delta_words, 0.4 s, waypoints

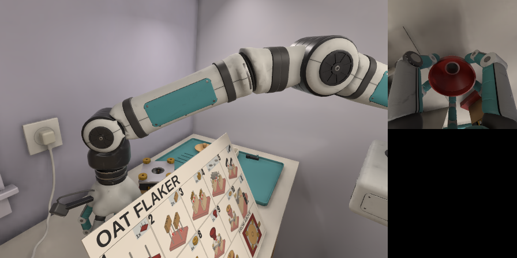R -153 400 368, 0 100 -1, 27 1 96, 91, tips 0 -54 147, 50 -16 147, 31 43 147, -31 44 146, -51 -17 147. Base. Camera 1259, 1 36 93, 100 -4 0

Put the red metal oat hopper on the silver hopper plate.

R right 4 up 94 away 17 cw 3 close 15t500509499i487504498m492490498r508489498l513504498 B500500500
